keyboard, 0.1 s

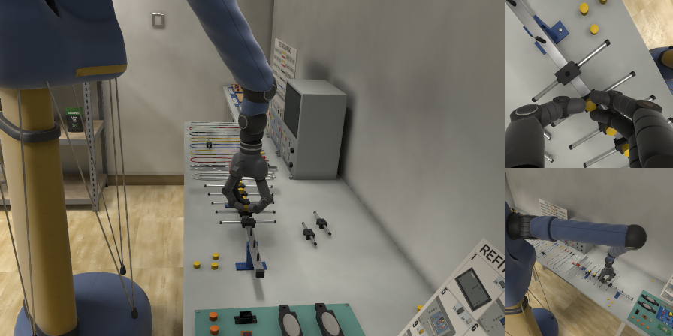R 16 584 1160, -1 100 -1, -85 -1 53, 4, tips 0 -16 158, 15 10 159, -15 12 160. Base. Camera 676, 2 37 93, 100 -6 0

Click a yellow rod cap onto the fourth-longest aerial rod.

> x3 thumb 0 -2 1 middle 0 1 1
